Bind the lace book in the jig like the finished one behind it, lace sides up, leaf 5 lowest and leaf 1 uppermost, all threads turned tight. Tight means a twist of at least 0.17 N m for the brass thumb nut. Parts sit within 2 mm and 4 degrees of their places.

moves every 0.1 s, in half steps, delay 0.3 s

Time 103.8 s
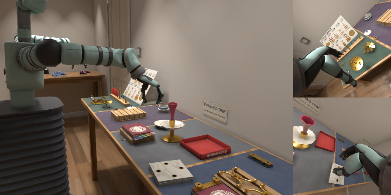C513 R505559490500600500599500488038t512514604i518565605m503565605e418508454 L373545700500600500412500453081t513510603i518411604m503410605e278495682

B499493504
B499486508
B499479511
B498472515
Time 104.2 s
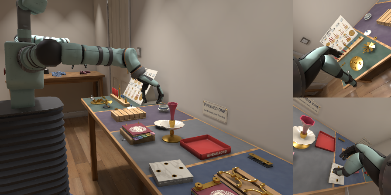C513 R505559490500600500599500488038t512514604i518565605m503565605e418508454 L373545700500600500412500453081t513510603i518411604m503410605e278495682

B497465519
B497458523
B497452526
B497447528
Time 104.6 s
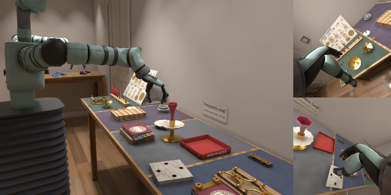C513 R511558488500600500600500491038t512514604i518565605m503565605e425508449 L371545693500600500413500450081t513510603i518411604m503410605e278495672

B497443531
B497439533
B497435535
B497432537
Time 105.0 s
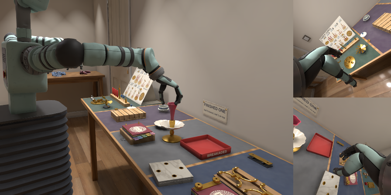C513 R525558483500600500600500499038t512514604i518565605m503565605e443508437 L370545677500600500417500444081t513510603i518411604m503410605e279495648

B496431538
B496430538
B497430538
B497430537
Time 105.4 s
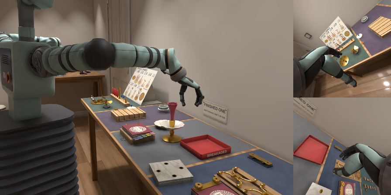C513 R545558478500600500600500510038t512514604i518565605m503565605e469508424 L371545654500600500424500435081t513510603i518411604m503410605e283495616

B496431537
B496434536
B497437534
B497440532
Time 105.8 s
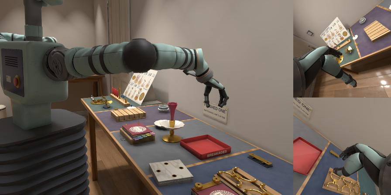C513 R568559475500600500598500521038t512514604i518565605m503565605e499508413 L374545629500600501432500427081t513510603i518411604m503410605e291495581

B497444531
B497449528
B498455524
B498461521
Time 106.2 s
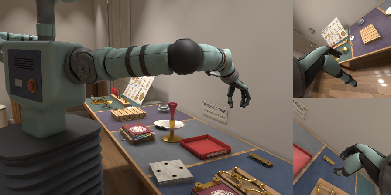C513 R590559474500600500595500532038t512514604i518565605m503565605e526508405 L380545607500600501440500420081t513510603i518411604m503410605e302495551

B498467518
B498474514
B498481510
B499488507
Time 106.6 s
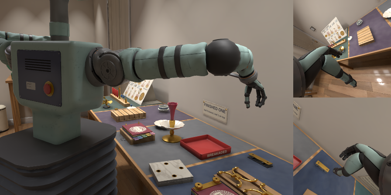C513 R605559476500600500592500539038t512514604i518565605m503565605e547508402 L386545591500600501447500415081t513510603i518411604m503410605e312495529

hold
hold
hold
hold
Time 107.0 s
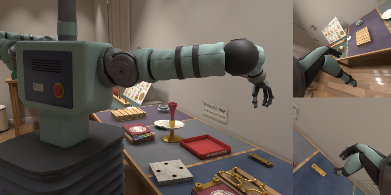C513 R612559477500600500591500542038t512514604i518565605m503565605e556508401 L389545585500600500450500414081t513510603i518411604m503410605e317495520

hold
hold
R504518495
R505540497
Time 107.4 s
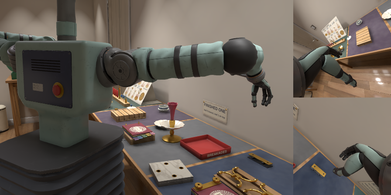C513 R611558478500600500591500542038t512514604i518565605m503565605e557508401 L388545585500600500450500413081t513510603i518411604m503410605e317495520

R508568499
R513590498
R515600498
R514604496501502498500
